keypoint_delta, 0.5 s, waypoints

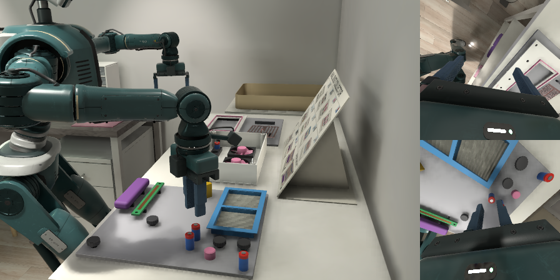R -37 379 711, 0 100 0, 53 1 -85, 29. L -159 329 1576, 0 100 -1, 100 0 10, 110. Base. Camera 462, -1 32 95, 100 2 0

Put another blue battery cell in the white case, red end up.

R499544496501499499501499499 L500500500 B500500500
